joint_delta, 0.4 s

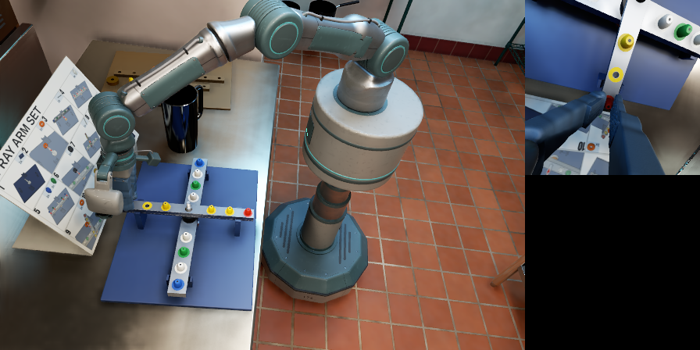R joints -41 63 50 7 62 31, 591 523 997, -1 14 -99, -13 98 14, 12. Torso joints 280. Base. Camera 262 1022 1777, 3 -65 -76, -98 -15 10

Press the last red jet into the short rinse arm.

R500501499499501505512 B500500500
